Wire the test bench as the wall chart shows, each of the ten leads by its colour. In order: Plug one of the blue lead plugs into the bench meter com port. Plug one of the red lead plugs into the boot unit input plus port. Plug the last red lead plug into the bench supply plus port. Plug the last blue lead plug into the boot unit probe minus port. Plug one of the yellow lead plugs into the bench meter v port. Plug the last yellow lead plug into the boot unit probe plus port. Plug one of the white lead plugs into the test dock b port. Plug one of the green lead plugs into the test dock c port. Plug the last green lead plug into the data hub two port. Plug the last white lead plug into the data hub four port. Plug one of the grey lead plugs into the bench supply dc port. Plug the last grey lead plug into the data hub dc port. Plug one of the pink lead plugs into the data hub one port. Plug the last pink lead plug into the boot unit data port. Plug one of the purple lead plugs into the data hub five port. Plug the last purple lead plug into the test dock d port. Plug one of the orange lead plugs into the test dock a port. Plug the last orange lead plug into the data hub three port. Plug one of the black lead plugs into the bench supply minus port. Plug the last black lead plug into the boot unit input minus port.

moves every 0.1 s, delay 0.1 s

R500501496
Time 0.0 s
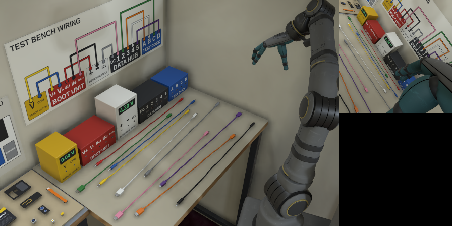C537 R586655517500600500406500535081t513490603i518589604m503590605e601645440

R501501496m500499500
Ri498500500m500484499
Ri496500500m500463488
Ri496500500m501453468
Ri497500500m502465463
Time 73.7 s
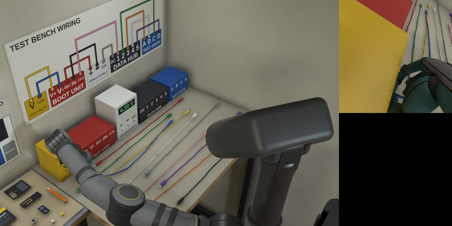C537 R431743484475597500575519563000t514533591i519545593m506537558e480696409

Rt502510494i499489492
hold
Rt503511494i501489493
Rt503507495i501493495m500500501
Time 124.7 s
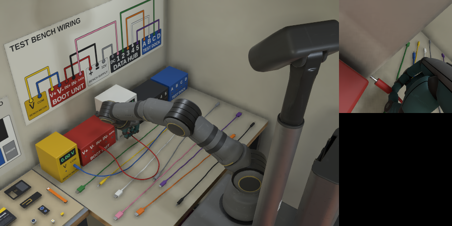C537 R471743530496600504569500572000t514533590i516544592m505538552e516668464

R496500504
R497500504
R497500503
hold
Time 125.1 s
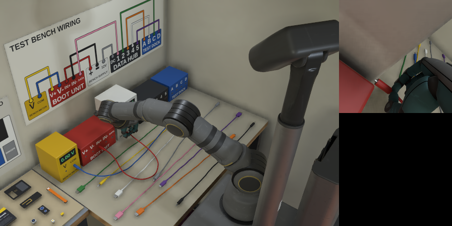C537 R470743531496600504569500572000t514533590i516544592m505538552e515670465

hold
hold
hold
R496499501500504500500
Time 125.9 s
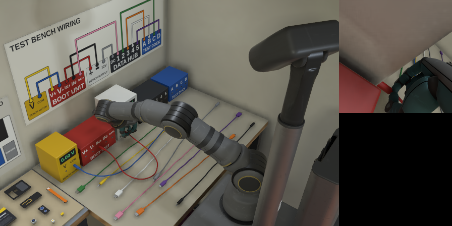C537 R469743531496600504573500568000t513533590i516544592m505538552e514672466

R492500505
R491500506
R491500506
R491500505
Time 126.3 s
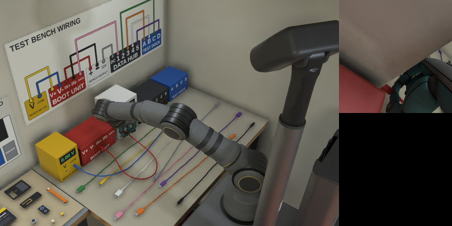C537 R467743532496600504574500567000t512534590i516544592m505538552e513674467

hold
R497500502500498501500
R500500501500496501500
R503500500500494501500
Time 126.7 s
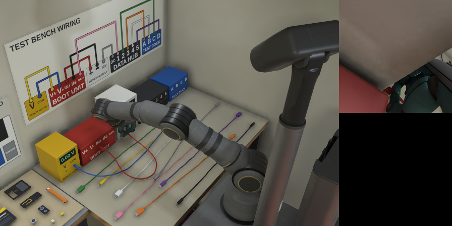C537 R467743532496600504574500568000t512534590i516544592m505538552e513674467

R505500499500493500500
hold
hold
hold
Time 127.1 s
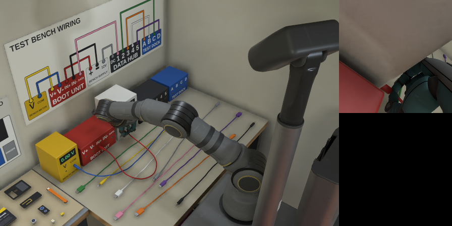C537 R468743532495600504569500572000t514533590i516544592m505538552e514671466

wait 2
Rt505521484i505480483m500500501
Rt502512492i502490492m500499504
Rt501499498i500502498m500498507
Rt501494500i499507500m500500505
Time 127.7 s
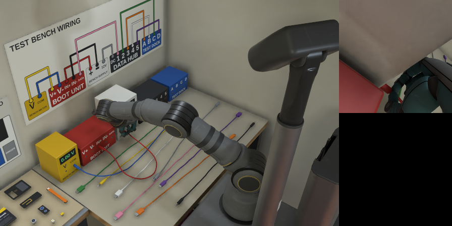C537 R468743532496600504569500572000t514533590i516545591m505536556e514671466

Ri499507500m500500505
Rt500495501i499506501m500500502
Rt500498500i500502500m500500502
Rm500500502
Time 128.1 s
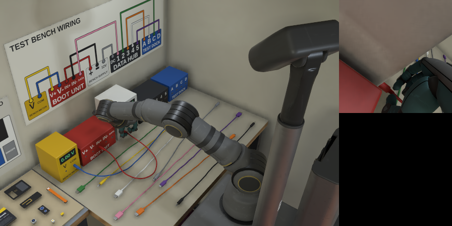C537 R468743531496600504569500572004t515527590i515552591m505536561e515671466

R501499500i500499500
R501497500t500501500
R504490499
R507480497500501500500
R519474496499507501500
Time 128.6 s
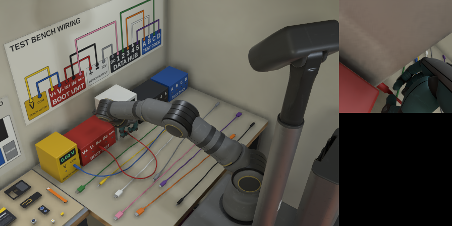C537 R469741531495600504569500572003t515528590i515551592m505536562e516669465

R536473497498518501500
R551477500498529502500
R560482504497538503500
R561488509497543503500
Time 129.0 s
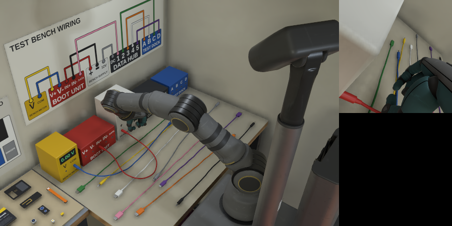C537 R479734530495600504581502558003t515528590i515551592m505536562e520664464

R557493515498546504500
R550499522498546504500
R542503528499546504500
R534508534499546504500
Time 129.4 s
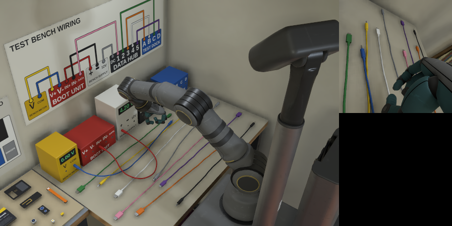C537 R497732536492600505599508509003t515528590i515551592m505536562e523663471

R526513539500546505500
R519516541501543504500
R513517540501538504500
R507515531501528503500
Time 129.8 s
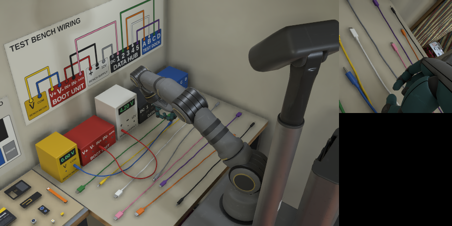C537 R504736548491599510592512463003t515528590i515551592m505536562e522673484

R504510520
hold
R501501503500503501500
hold
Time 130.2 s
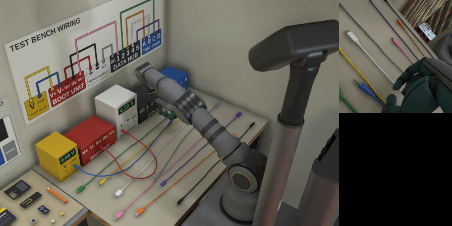C537 R505739553491599512586514451003t515528590i515551592m505536562e523679491

hold
hold
R502507504501494502500
R504515509502488503500
R506522512503482505500
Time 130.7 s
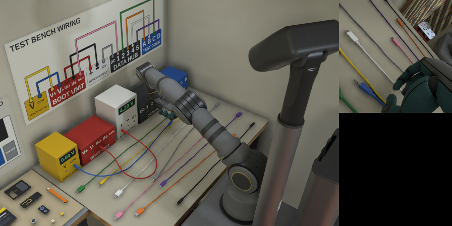C537 R505740554489599512586515452003t515528590i515551592m505536562e523678490

R507524513503481505500
R505524509502485504500
R503521506
R501516502
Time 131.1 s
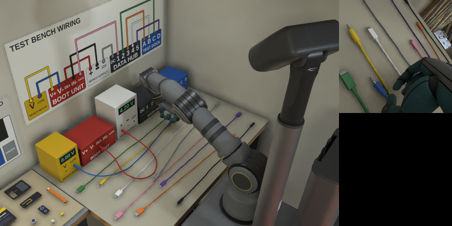C537 R506747557483598511593520469003t515528590i515551592m505536562e523677489

R500509501
R494504504
R488502505
R487502502
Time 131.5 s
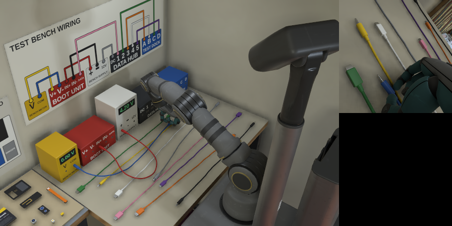C537 R506750558482598511593521470003t515528590i515551592m505536562e522679490

R489502497
R495504495
R499505495
hold
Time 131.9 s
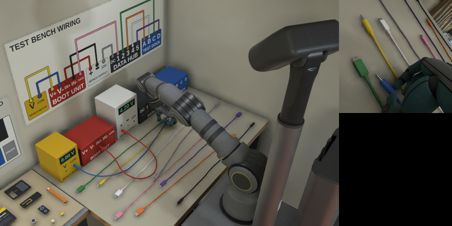C537 R503751557482598511593521470003t515528590i515551592m505536562e521680490

hold
hold
hold
R500503500t500504500i500496501
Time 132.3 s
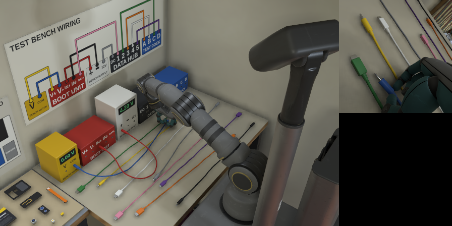C537 R503751557482598512593521471002t515528590i516550591m505536562e521680490

hold
hold
Rt500499500i500499500
Rt501509495i502491494m500500499
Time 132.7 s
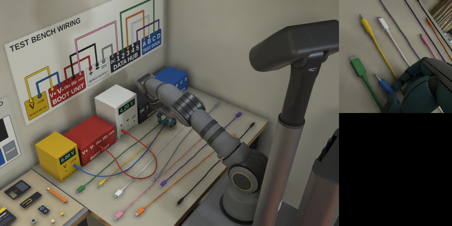C537 R503751557482598512593520470000t515530591i515548592m505536562e521680490

Rt503518489i504483488m500500497
Rt504523484i505479483
Rt504523483m500500497
R499503500i505479483m500500497
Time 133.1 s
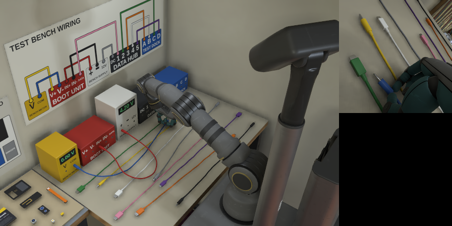C537 R503751557482598512593520470000t515531591i516547591m505536559e521680490

R499504500t504524482
Ri505479483m500500497
hold
R499501500
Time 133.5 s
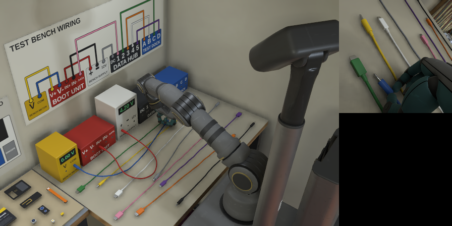C537 R503751557482598512593520470000t515530592i516546591m506536556e521680490

R498495500i505479483m500500498
R500488496
R504480487t504519486i504482487m500501498
R512476471500499500500
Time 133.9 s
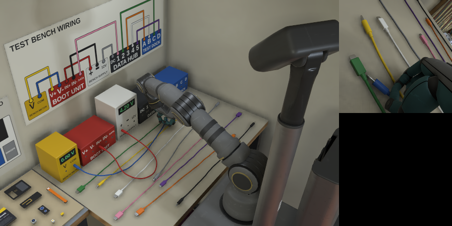C537 R503750556482598511593521470000t515536588i517542589m506536554e522678489

R519478449500498500500t504520485i504482486m500501499
R524482432500497500500t504521484i504481484
R521489441499497500500
R514494461
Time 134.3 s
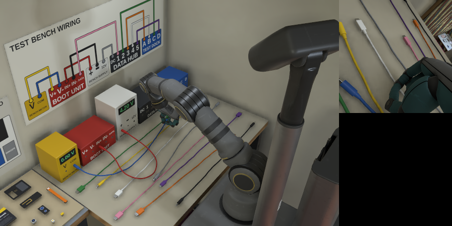C537 R508743542481598512594521472000t515536589i517541590m506538553e526662475

R507498483t504521483i505481483
Rt503517487i504485487m500501498
Rt502513490i503489491
Rt501508494i502493495m500501498
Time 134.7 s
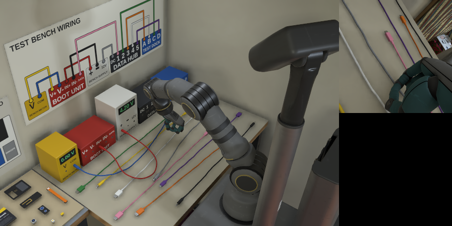C537 R511742535481598511594521473000t515536589i516541590m506538552e528659472

Rt501503496i502497497
R496492512t500501497i501500498
R490480529t500495499i500506500m500499504
R482479547t500488501i497514503m500499507
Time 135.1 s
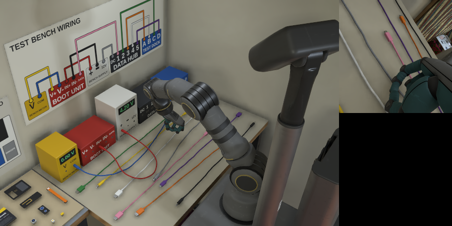C537 R510741536481598510594521473000t514534588i518543589m506539550e527660473

R475490558t500487502i498514503m500499508
R476501551t500491502i498509502
R484506534t500497501i499503500m500500505
Rt500501500i499500500m500499504
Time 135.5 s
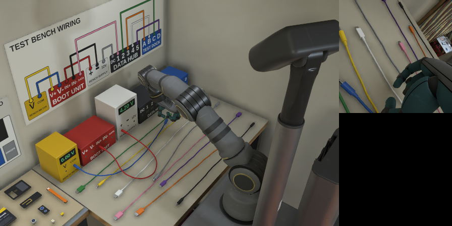C537 R503738552482598510594520473012t514522590i516556592m506537559e523673485

Ri499499500
R499500502i499498500
Ri500498500
Rt500501501
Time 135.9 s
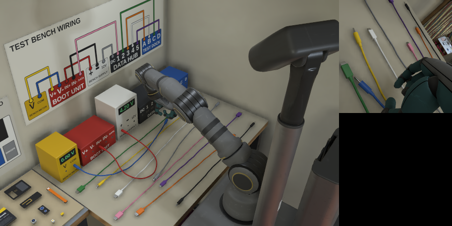C537 R502739554482598510594520473010t514523590i514555592m506536562e523674487

Rt500500501
R501504502501498500500t500503500i500496500
R501510504500496500500t500504500i500495500
R501519507500492500500
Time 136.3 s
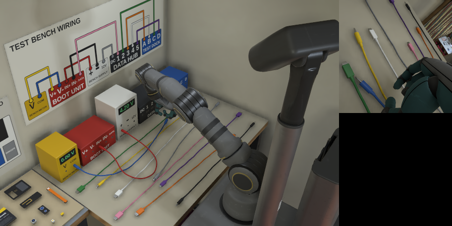C537 R502740555481598510595521475006t514526590i515552592m506536562e522674487

R501527510500490500500t500503500
R501530510500490500500
R501527507t500498500
R501522504t501503498i501495497m500500499
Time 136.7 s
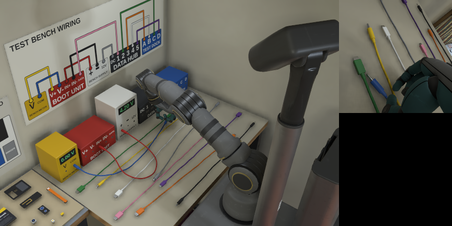C537 R502748557481598508597520484003t514528591i515550592m506536562e521677488

R500516501t500501500i500500499m499500500
R500511500t501503499i501497499
R500506500t500500501i499502502m500500501
Ri499503502
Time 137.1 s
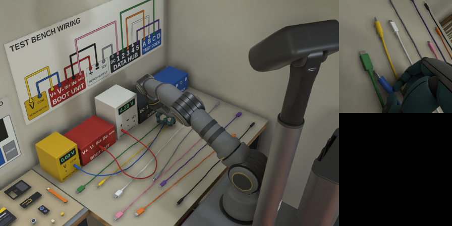C537 R502752558481598508597520485000t515530590i516547590m505536562e521679489

hold
Ri499504502
Ri499504502
Ri499505502
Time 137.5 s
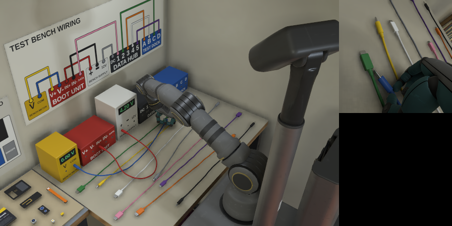C537 R502752558481598508597520485000t515529591i516547591m505536563e521679489

hold
Rt500501500i499503502
Rt500505500i500497501
R500503500
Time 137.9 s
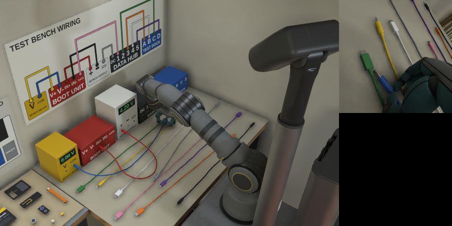C537 R502752558481598508597520485000t515530591i515548591m505536563e521679489

R500504500t500505500i500496501
Rt501504497i501497498m500500499
Rt501504497i501496498m500500498
Rt501505497
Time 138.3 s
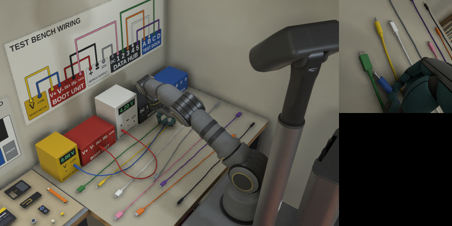C537 R503752558481598508597520485000t515532591i516545591m505536562e521679489

Rm500500498
R499502501t501506497i501495498m500500498
R499497501
R499489501t501507496i501494497m500500498
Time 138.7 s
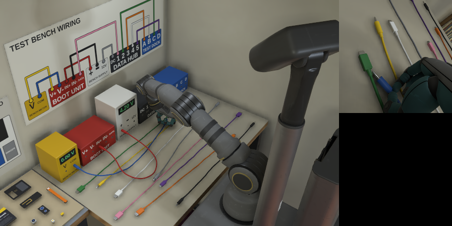C537 R503752557481598508597520485000t515532590i516545591m506536559e521679489

R499487502
R499489501t501508496i501493496
hold
Rt501509495i501492495m500500499
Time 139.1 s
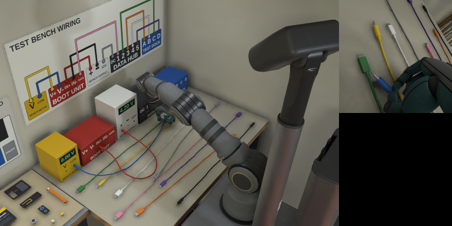C537 R502749558481598508597521485000t515533590i516545591m506536558e521678488

hold
Rt501511494i501490494m500501498
hold
hold
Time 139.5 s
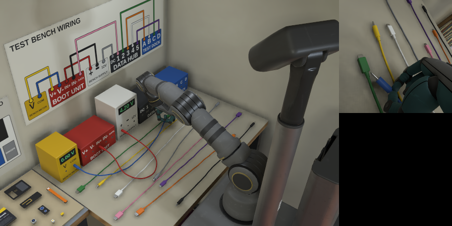C537 R502748558480598508597521485000t515533590i518545592m506537556e521678488

Rt502512493i500489493
hold
Rt502513492i500488492m500500499
hold
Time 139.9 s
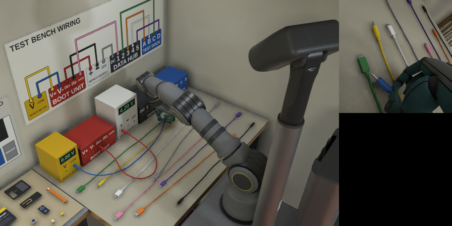C537 R502748558480598508597521485000t514534590i516545592m506537556e521678488

Rt503514491i503487491m500500499
hold
Rt503515490i503486490m500500499
hold
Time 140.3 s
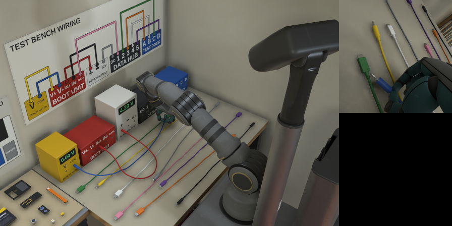C537 R502748558480598508597521485000t514534590i516545592m506537555e521678488

R502499495t503516489i503485489m500500499
R507496483500499500500
R513493466t504517489i504484488m500500499
R521489446500498500500
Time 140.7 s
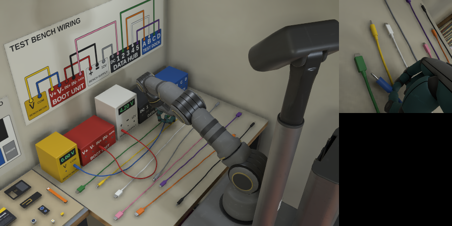C537 R503748555480598508597521485000t514534590i516545592m506537554e521676487

R525486430500497500500
R527484420500495499500
R525484415499494499500
R522484414499492498500
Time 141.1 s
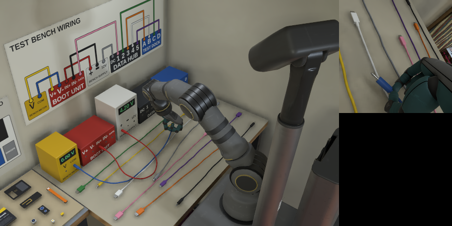C537 R511743532480598508597521490000t514534590i516545592m506537553e530656468

R516484413499490498500
R509485413499487498500
R498485416499483498500
R481486425500479497500
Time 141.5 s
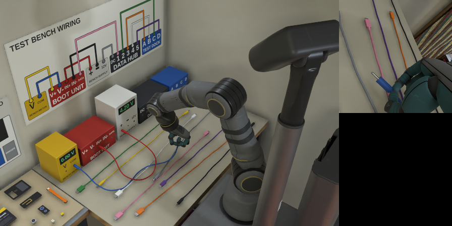C537 R515738506480598506598520502000t514534590i516545592m506537553e548645457

R463486440500475496500
R442485462501471496500
R426486481501468496500
R416490494501466497500
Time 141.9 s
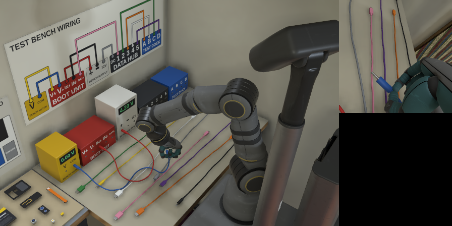C537 R501734491483599502594516529000t514534590i516545592m506537553e548645453

R412496500501465497500
R410504503501464498500
R413510503502466498500
R424514504502470499500
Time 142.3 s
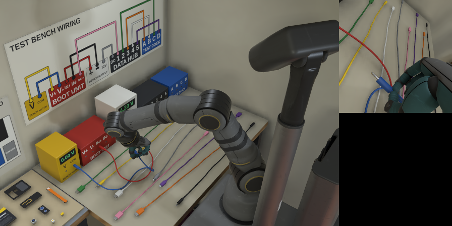C537 R474734490487599497578512561000t514534590i516545592m506537553e530654450

R439514503502476499500
R462510503501484500500
R480506502
hold
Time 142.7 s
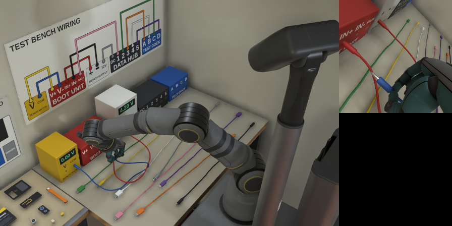C537 R460737490489599496564510576000t514534590i516545592m506537553e521661450

hold
hold
hold
hold
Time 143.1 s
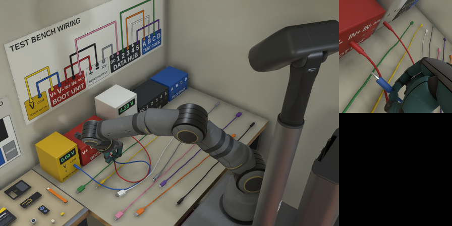C537 R459738490488599496563510577000t514534590i516545592m506537553e521662450

hold
R501499502
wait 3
R500499501
hold
hold
R494504505500498500500
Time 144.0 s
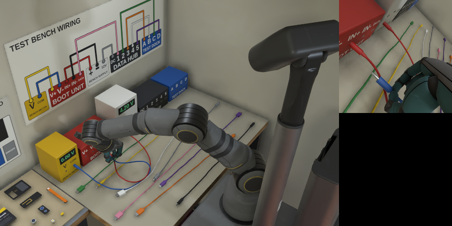C537 R459737491488599496563510577000t514534590i516545592m506537553e521662450

R488509510500497500500
R480514517500496500500
R475516520500495500500
R477513519
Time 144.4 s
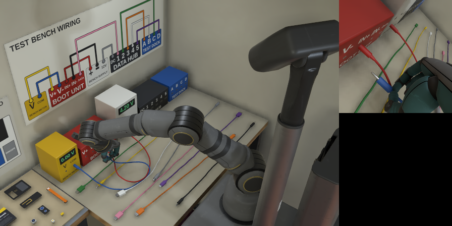C537 R454741494489599496560510579000t514534590i516545592m506537553e516666452

R482509515
R487504511
R491501508
R493500506
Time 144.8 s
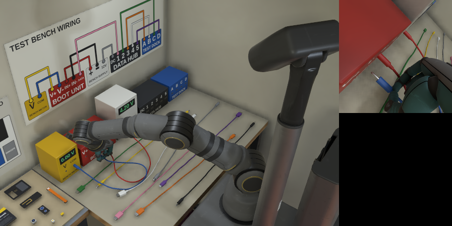C537 R449743498489599496558510581000t514534590i516545592m506537553e512672454

R495500505
R496500504
R496499504
R497499504
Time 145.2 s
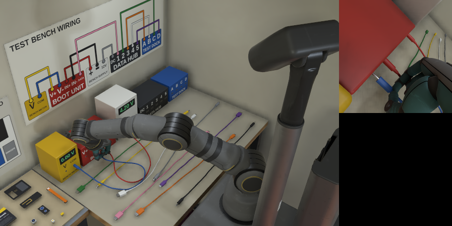C537 R447743499489599496558510581000t514534590i516545592m506537553e511674455

R497499504
hold
R498500503
hold
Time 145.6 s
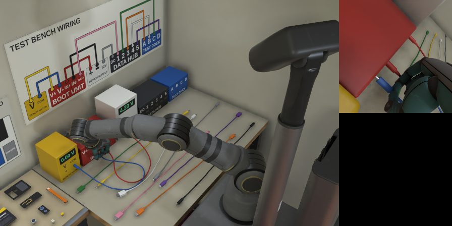C537 R446743500489599496558510581000t514534590i516545592m506537553e511675456

hold
hold
R496499502500504501500
R494499502500507500500
R493499503500507500500
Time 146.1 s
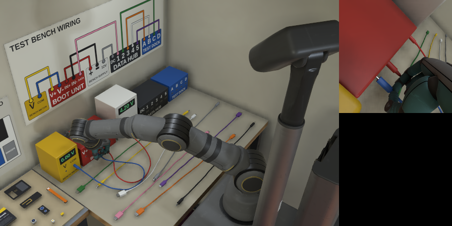C537 R446743500488599496560510580000t514534590i516545592m506537553e510676456

R494500504
R493500505
R492500506
R491500507
